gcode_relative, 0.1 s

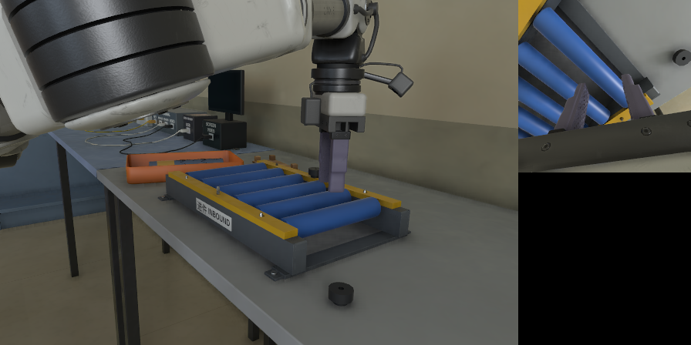R 676 -141 908, 0 0 -100, -38 -92 0, 44. Base. Camera 342 -560 1043, 45 86 -24, 89 -46 2

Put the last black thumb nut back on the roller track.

G91 G1 X-12.1 Y-20.8 Z0.0 A0.1 B0.1 C1.8 S43.5
